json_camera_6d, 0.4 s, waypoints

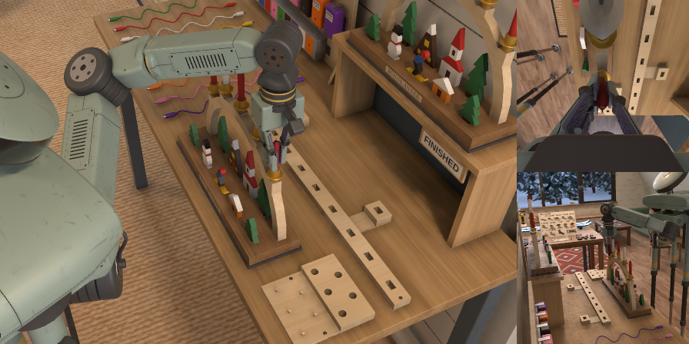R 34 -30 1145, 0 72 69, 91 -29 31, 11. Base. Camera 1004, 1 -72 -69
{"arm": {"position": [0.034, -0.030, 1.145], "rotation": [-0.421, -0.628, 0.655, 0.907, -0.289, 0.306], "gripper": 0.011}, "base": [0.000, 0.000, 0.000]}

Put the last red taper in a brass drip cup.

{"arm": {"position": [0.034, -0.029, 1.146], "rotation": [-0.421, -0.628, 0.655, 0.907, -0.289, 0.306], "gripper": 0.021}, "base": [0.000, 0.000, 0.000]}
